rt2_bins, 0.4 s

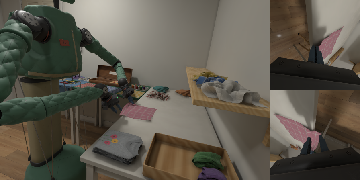R 553 1 818, 34 56 -76, -79 -27 -55, 27. L 574 239 798, 61 -36 -71, 69 -20 70, 2. Base. Camera 931 -850 1213, -29 92 -25, 94 32 8

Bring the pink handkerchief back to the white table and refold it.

0 128 130 140 96 129 157 186 128 128 128 128 128 128 248 128 128 128
